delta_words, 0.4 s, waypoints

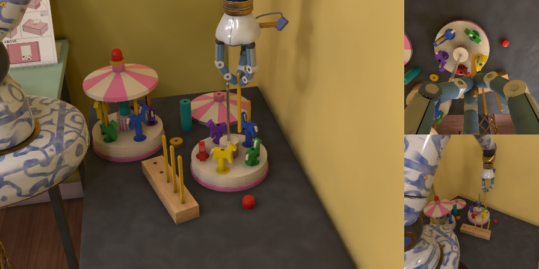R 57 496 975, 0 100 2, -41 2 -91, 1, tips 0 -6 145, 10 4 146, -8 3 146. Base. Camera 759, -2 55 84, 100 4 0

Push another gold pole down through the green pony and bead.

R right 32 down 10 away 2 cw 8 close 1t500503498i491496495m510497495 B500500500
